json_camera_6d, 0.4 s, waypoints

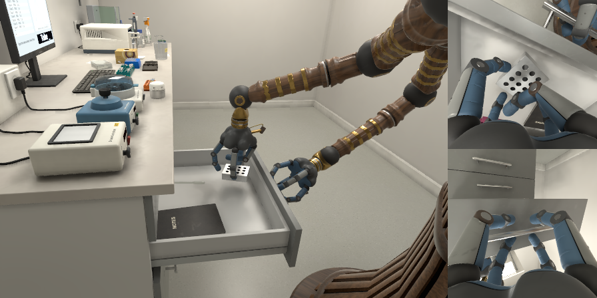R 197 147 1081, -82 42 -39, 28 -31 -91, 49, tips 0 -34 179, 35 0 179, 0 35 179, -35 1 179. L 48 78 1111, -4 89 45, 97 13 -18, 15, tips 0 -34 122, 45 0 178, 0 -69 179, -44 0 178. Camera 640, 3 -89 -45
{"right": {"position": [0.197, 0.147, 1.081], "rotation": [0.499, 0.855, -0.138, 0.280, -0.310, -0.909], "gripper": 0.049, "thumb": [0.000, -0.034, 0.179], "index": [0.035, 0.000, 0.179], "middle": [0.000, 0.035, 0.179], "ring": [-0.035, 0.001, 0.179]}, "left": {"position": [0.048, 0.078, 1.111], "rotation": [0.225, -0.431, 0.874, 0.974, 0.134, -0.185], "gripper": 0.015, "thumb": [0.000, -0.034, 0.122], "index": [0.045, 0.000, 0.178], "middle": [0.000, -0.069, 0.179], "ring": [-0.044, 0.000, 0.178]}}

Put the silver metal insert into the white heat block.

{"right": {"position": [0.196, 0.147, 1.082], "rotation": [0.492, 0.859, -0.140, 0.274, -0.306, -0.912], "gripper": 0.050, "thumb": [0.000, -0.035, 0.179], "index": [0.036, -0.001, 0.179], "middle": [0.000, 0.035, 0.179], "ring": [-0.036, 0.001, 0.179]}, "left": {"position": [0.048, -0.002, 1.052], "rotation": [0.216, -0.431, 0.876, 0.976, 0.129, -0.177], "gripper": 0.017, "thumb": [0.000, -0.034, 0.122], "index": [0.033, 0.000, 0.174], "middle": [0.000, -0.070, 0.179], "ring": [-0.032, 0.000, 0.174]}}
